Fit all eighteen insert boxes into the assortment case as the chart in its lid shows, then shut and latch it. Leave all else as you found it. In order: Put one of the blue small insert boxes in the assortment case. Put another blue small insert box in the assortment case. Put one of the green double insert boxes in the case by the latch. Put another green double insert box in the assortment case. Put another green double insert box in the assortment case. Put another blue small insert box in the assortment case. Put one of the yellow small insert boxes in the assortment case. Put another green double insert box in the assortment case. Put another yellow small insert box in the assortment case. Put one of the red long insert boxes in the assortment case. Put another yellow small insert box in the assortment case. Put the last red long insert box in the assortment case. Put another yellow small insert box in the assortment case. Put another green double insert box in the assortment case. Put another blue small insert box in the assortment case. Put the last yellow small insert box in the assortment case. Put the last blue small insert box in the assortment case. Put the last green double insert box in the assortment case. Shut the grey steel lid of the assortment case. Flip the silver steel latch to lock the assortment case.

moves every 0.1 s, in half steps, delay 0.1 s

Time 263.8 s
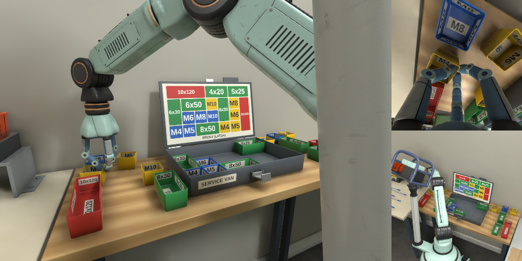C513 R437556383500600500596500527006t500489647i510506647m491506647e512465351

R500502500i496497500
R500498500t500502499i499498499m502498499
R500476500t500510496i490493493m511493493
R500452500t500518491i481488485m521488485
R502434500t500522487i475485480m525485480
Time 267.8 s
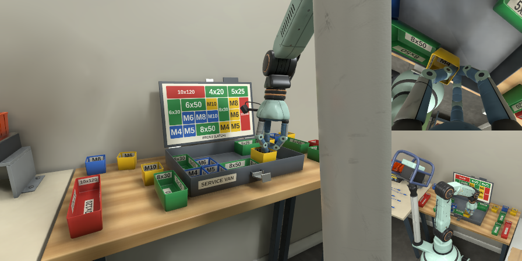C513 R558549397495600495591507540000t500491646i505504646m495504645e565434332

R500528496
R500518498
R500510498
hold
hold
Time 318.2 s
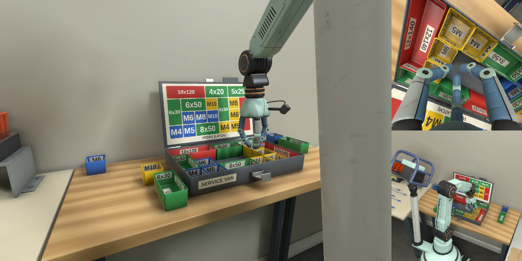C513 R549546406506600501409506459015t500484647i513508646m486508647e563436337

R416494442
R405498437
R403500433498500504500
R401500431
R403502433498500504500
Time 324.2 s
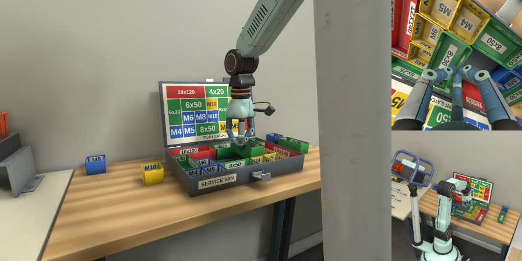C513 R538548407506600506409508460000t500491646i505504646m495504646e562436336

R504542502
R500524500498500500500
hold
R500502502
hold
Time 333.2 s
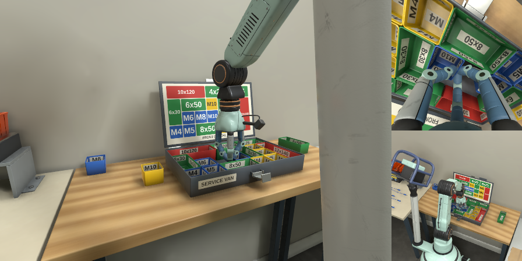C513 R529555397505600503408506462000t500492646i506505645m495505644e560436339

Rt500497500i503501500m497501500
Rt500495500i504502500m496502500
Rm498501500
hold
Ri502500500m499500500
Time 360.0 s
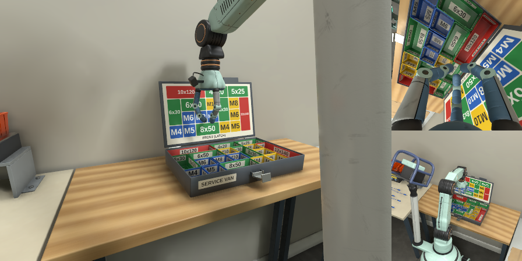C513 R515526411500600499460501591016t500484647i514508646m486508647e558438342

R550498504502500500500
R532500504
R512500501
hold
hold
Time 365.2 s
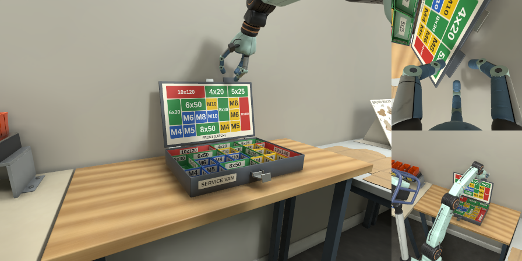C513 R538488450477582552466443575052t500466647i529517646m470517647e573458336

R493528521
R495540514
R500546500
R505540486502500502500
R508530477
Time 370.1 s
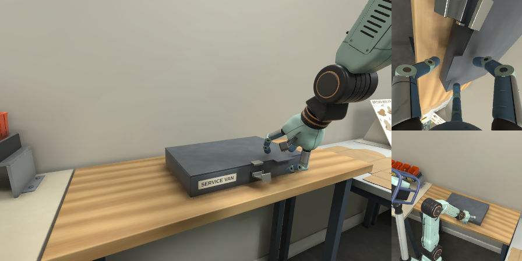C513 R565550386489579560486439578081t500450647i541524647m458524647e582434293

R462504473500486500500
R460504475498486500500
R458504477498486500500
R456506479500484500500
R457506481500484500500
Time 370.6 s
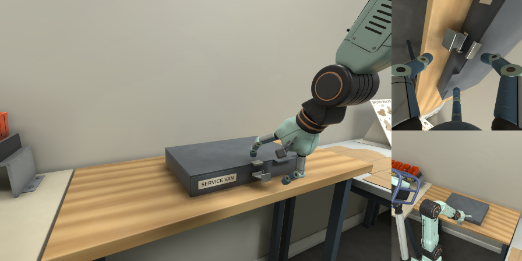C513 R556551379482579558476439576102t500441647i551529647m449529647e583434290

R459506483500486502500
R461506487500488502500
R475504492
hold
hold
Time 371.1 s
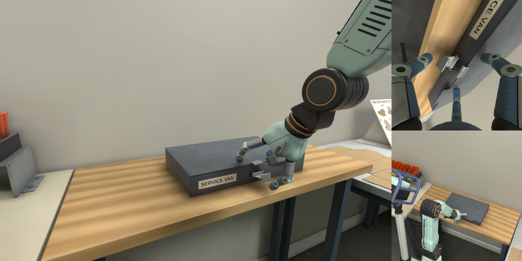C513 R546552375475579556468439572102t500441647i551529646m449529647e583434291

hold
R495500508502500500500
R491502517
R491500519502500502500
R491498519500500500500
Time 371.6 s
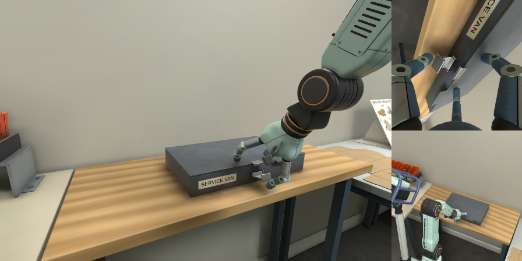C513 R545552377475578557468438572102t500441647i551529646m449529647e582434293

R491494521488500495500
R489492521475500490500t500503500
R491490521471500486500t500506500
R491490519469500486500t500505500
R491488519471500488500t500504500
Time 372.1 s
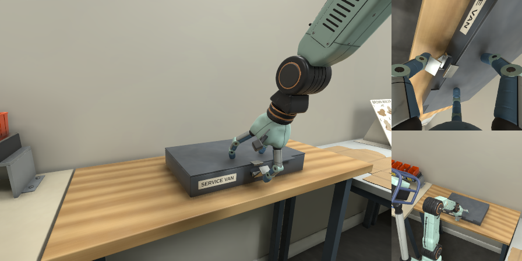C513 R543551382482589542464455581102t500440646i551529646m449529647e580436297

R493492517473500490500
R493494517477500490500
R491496519479500489500
R491500517481500491500t500501501
R493504517486500495500
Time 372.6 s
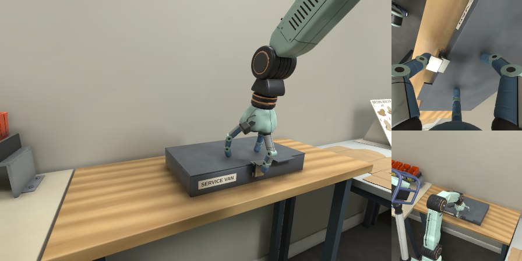C513 R541549386492598520460479589103t500439646i551529646m449529647e576439307

R495504512492500497500
R497506510494500498500m500501500
R497506508t500509500
R497506508t500510500m500502500
Rt500512500
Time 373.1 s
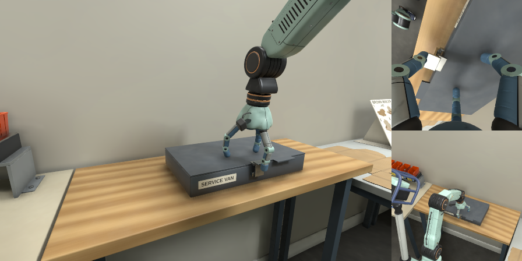C513 R540549387494599514460485590105t500435646i551529646m449528646e574442312

Rt500513500
Rt500508501i506505501m494506501
R498500502t500497502i516511500m484511500
R502490498t500495502i518512499m482512499
R505476490t500496501i510506499m489506499
R507460481t500495500i501500500m499500500
R508442477t500495499i497498501m503497501
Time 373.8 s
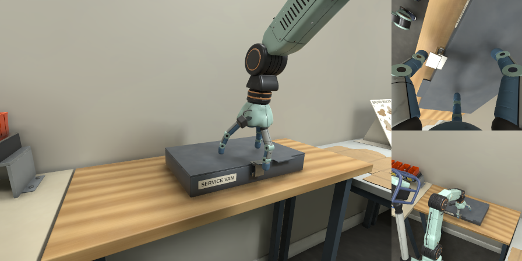C513 R541547386494599513460485590135t500430648i568540646m432540646e574440310

R510428477
R512422475i498499500
R512426473i499499500
R510442477
R507462483m501500500
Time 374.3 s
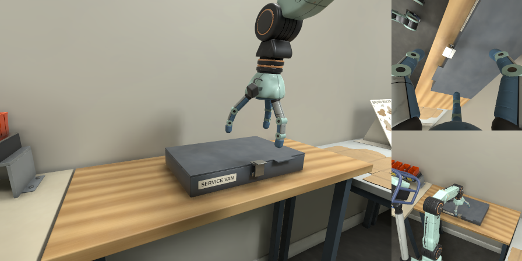C513 R544528379494599514460485590134t500426647i564538647m435538647e580435297

R503482492
R502494498
hold
hold
hold
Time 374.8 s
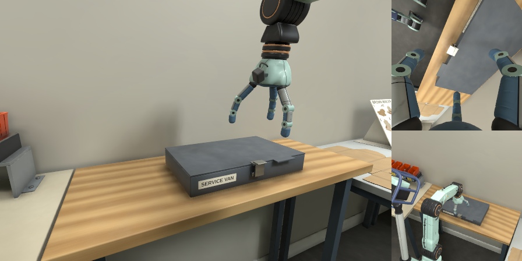C513 R545522377494599513460485590133t500426647i564537647m436537647e582434293

hold
hold
hold
hold
hold
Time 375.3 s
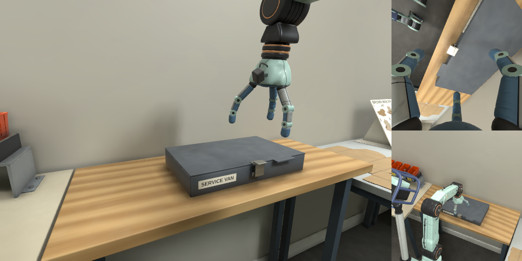C513 R545523377494599513460485591133t500426647i564537647m436537647e582434293

hold
hold
hold
hold
hold
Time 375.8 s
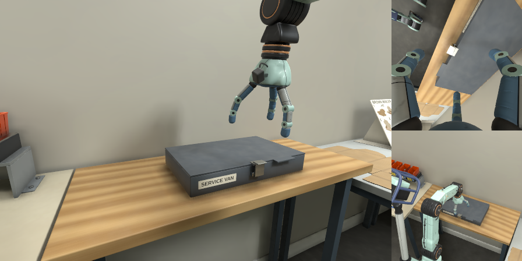C513 R545523377494599513460485591133t500426647i564537647m436537647e582434293

done
